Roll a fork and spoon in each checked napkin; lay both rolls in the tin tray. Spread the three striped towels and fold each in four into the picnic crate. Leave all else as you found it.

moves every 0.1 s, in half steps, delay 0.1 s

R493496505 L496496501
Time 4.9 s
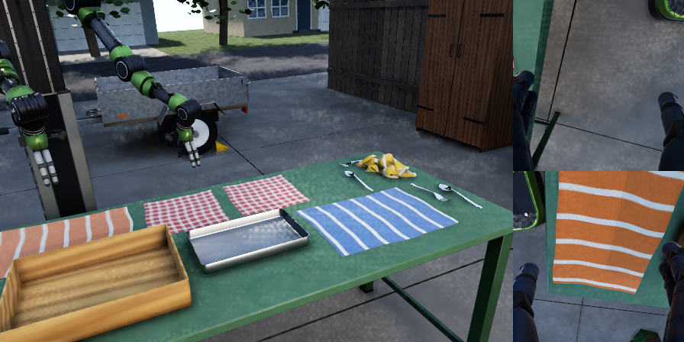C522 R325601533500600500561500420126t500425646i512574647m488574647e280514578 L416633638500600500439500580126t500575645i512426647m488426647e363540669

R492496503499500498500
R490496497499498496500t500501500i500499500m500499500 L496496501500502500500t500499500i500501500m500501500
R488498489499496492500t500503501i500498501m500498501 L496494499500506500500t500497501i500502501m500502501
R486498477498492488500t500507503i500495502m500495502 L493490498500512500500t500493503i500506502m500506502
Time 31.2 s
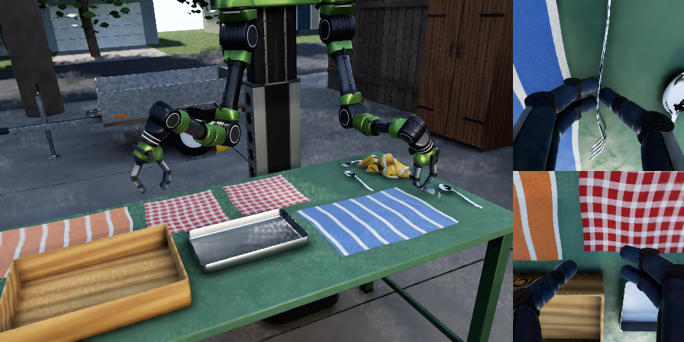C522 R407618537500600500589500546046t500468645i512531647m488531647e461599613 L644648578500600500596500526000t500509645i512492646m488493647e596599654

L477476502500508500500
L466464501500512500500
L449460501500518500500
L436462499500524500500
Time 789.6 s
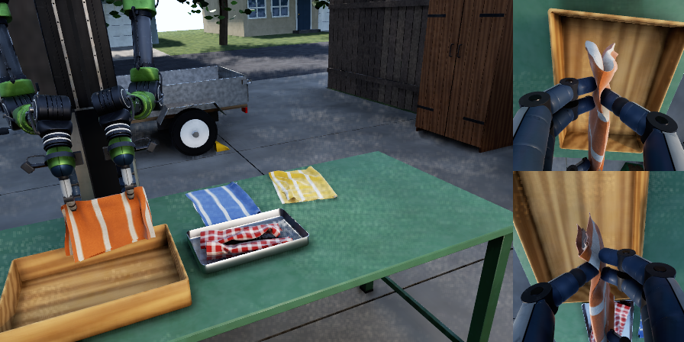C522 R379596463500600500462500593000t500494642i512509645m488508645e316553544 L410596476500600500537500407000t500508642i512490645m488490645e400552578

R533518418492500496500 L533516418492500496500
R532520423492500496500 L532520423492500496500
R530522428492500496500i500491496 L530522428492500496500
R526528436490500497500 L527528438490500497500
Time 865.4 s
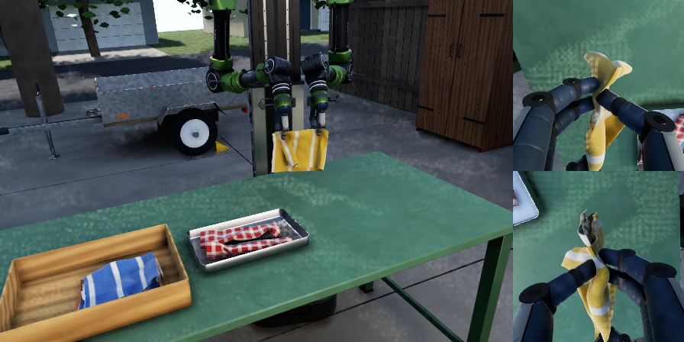C522 R516595583500600504484496599000t500492642i512508644m488508645e458555662 L548595589499600507516507402000t500506642i512492645m488492645e584556677

hold
hold
hold
hold
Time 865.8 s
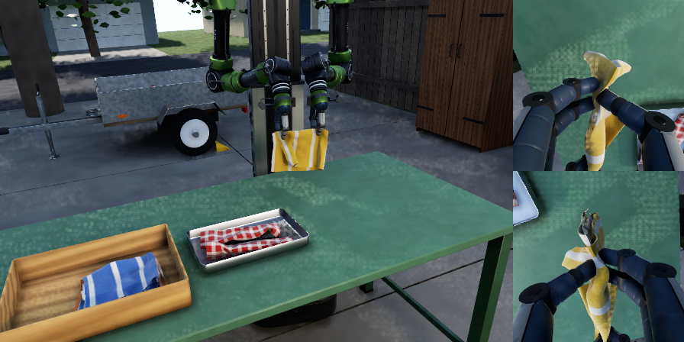C522 R516595584500600504484496599000t500492642i512508644m488508645e457555662 L548595589499600507516507401000t500506642i512492645m488492645e584556677

hold
hold
B500499500
B501495501
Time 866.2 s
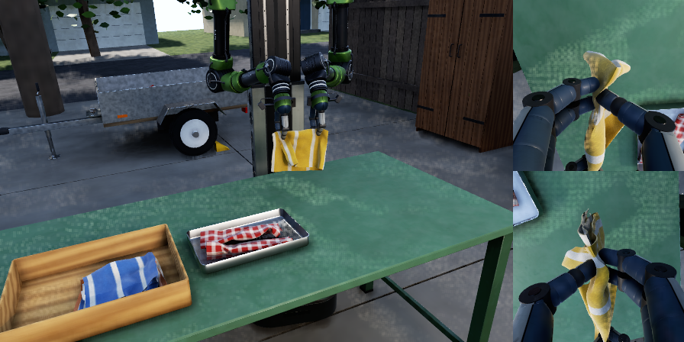C522 R516595584500600504484496599000t500492642i512508644m488508645e457555662 L548595589499600507516507401000t500506642i512492645m488492645e584556677

B501490502
B502484503
B502478503
B503472504
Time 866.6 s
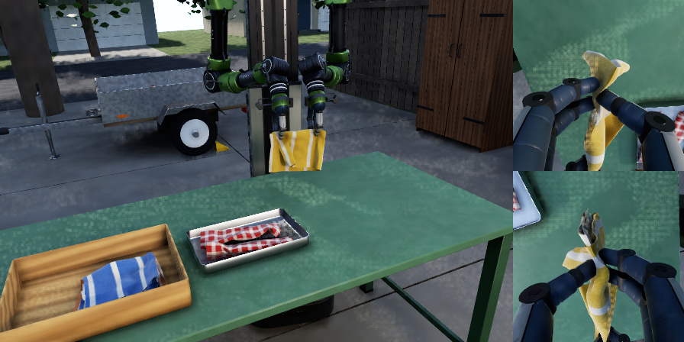C522 R512594582499600504484496599000t500492642i512508644m488508645e454555661 L545595588499600506516507402000t500506642i512492645m488492645e580556677

B504467505
B505463506
B505458507
B505454508
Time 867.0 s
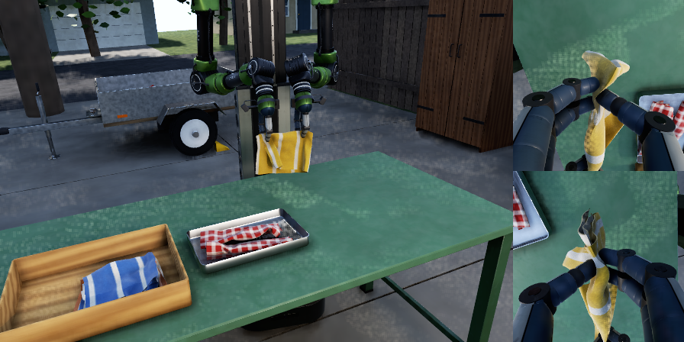C522 R499595578499600504482496598000t500492642i512508644m488508645e442555656 L532595584499600506518507402000t500506642i512492645m488492645e568556674

B506450508
Li500508497 B507446508
B507442509
Lt500491496 B508438510
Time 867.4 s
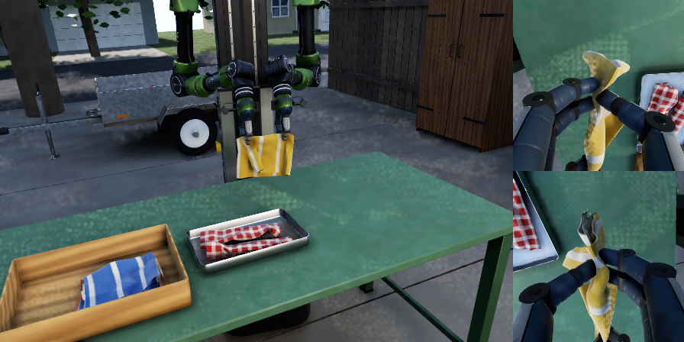C522 R481594572499600504480496598000t500492642i512508644m488508645e422555649 L513595578499600506520507402000t500506642i512493645m488492645e548556669

B508435510
B508433511
Li500509496 B508432511
B509430511
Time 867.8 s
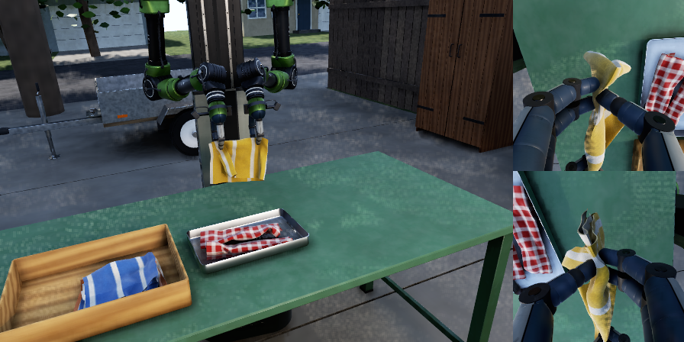C522 R458595563499600504477496597000t500492642i512508644m488508645e397555639 L490595571499600506523507403000t500506642i512493645m488492645e523556663

B509428511
B509427512
B509427512
B509427512
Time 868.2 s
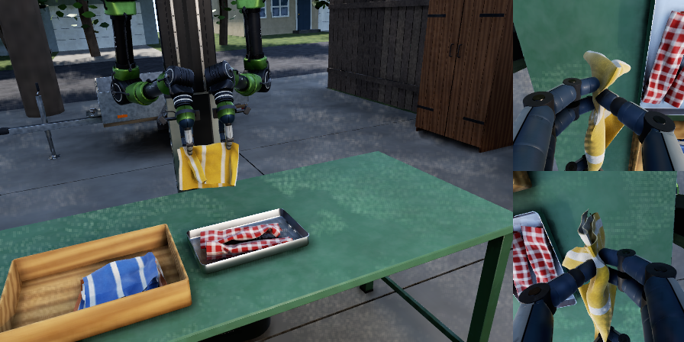C522 R433595553499600504474496596000t500492642i512508644m488508645e370555626 L465595561499600506526507404000t500506642i512493645m488492645e494556654

B509427512
B509428511
B509429511
B509431511
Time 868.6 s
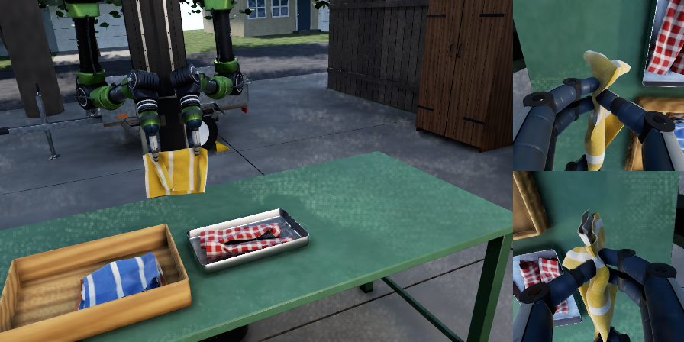C522 R408595541499600504471496596000t500492642i512508644m488508645e343555612 L439595551499600506530507405000t500506642i512493645m488492645e466556645

B509433511
B508435510
B507438510
B507442510
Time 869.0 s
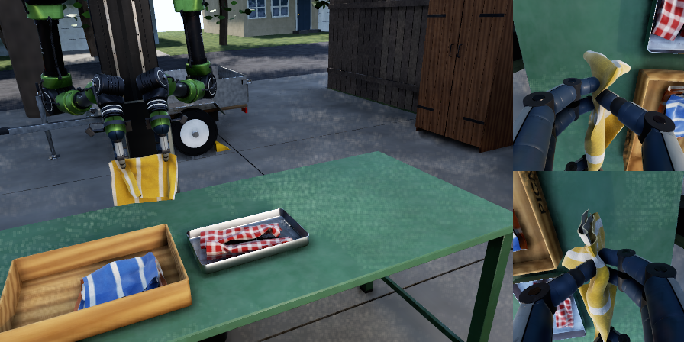C522 R385595529499600504468496595000t500492642i512508644m488508645e318555599 L416595540498600506533507406000t500506642i512493645m488492645e440556635

B507445509
B506449508
B505453507
B505458507
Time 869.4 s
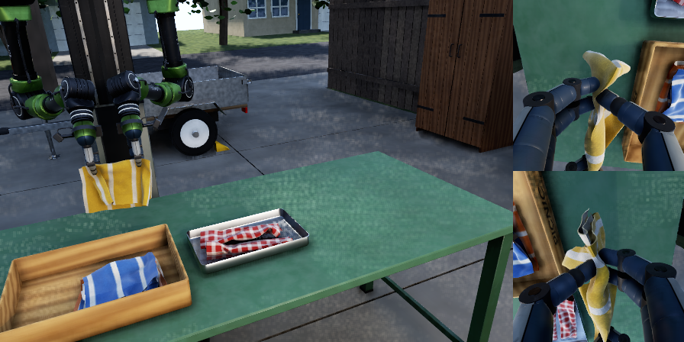C522 R367595520499600504465496594000t500492642i512508644m488508645e297555587 L398595531498600506535507407000t500506642i512493645m488492645e418556626

B505462506
B504467505
B503472504
B503478504
